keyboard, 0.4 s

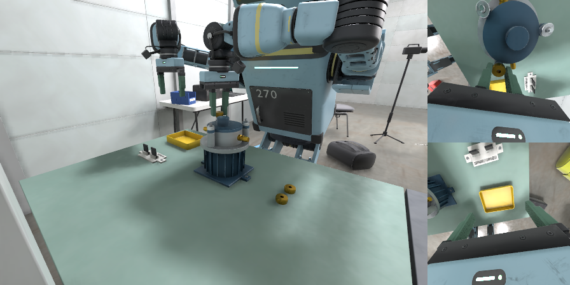R -164 89 780, 0 100 0, -76 0 65, 110. L 16 132 611, -1 100 0, -92 -1 -39, 28. Base. Camera 311, 0 36 93, 100 1 0

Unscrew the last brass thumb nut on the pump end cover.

L> a1 e24 z13
